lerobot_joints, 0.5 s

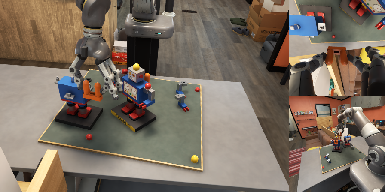R joints 12 49 2 53 -24 77 -108, 820 -148 265, 22 -5 -97, 23 97 0, 60, tips 0 -43 176, 30 95 176, 0 40 178, -30 99 175. Torso joints 788. Base. Camera 1499 43 752, -80 -1 -60, -4 100 5
{"j1.pos": 11.8, "j2.pos": 49.3, "j3.pos": 2.0, "j4.pos": 52.6, "j5.pos": -23.8, "j6.pos": 76.9, "j7.pos": -108.4, "grip.pos": 39, "thumb_x.pos": 0.0, "thumb_y.pos": -43.0, "thumb_z.pos": 175.7, "index_x.pos": 30.3, "index_y.pos": 94.7, "index_z.pos": 176.1, "middle_x.pos": 0.0, "middle_y.pos": 40.1, "middle_z.pos": 177.7, "ring_x.pos": -30.3, "ring_y.pos": 98.9, "ring_z.pos": 175.2, "t1.pos": 788.4, "forward.pos": 0.0, "left.pos": 0.0, "turn_left.pos": 0.0}

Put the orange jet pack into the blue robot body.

{"j1.pos": 21.4, "j2.pos": 46.2, "j3.pos": 3.2, "j4.pos": 60.6, "j5.pos": -20.7, "j6.pos": 70.9, "j7.pos": -114.8, "grip.pos": 30, "thumb_x.pos": 0.0, "thumb_y.pos": -27.0, "thumb_z.pos": 172.6, "index_x.pos": 30.3, "index_y.pos": 94.6, "index_z.pos": 176.1, "middle_x.pos": 0.0, "middle_y.pos": 15.0, "middle_z.pos": 171.8, "ring_x.pos": -30.3, "ring_y.pos": 98.8, "ring_z.pos": 175.3, "t1.pos": 788.4, "forward.pos": 0.0, "left.pos": 0.0, "turn_left.pos": 0.0}
